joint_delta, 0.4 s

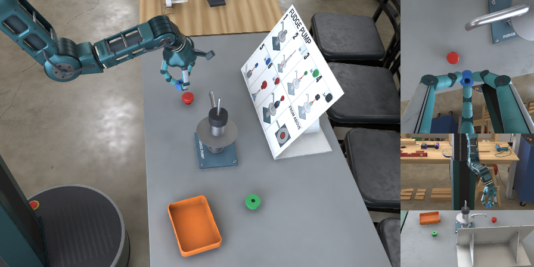R joints 4 18 88 22 -72 145, 539 3 937, 0 -1 -100, -87 -50 0, 21, tips 0 -20 151, 16 9 150, -15 9 150. Torso joints 811. Base. Camera 232 -889 1817, 25 59 -77, 93 -37 2

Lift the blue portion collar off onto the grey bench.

R399476405513617467485t500527484i469480476m530482477 B500500500
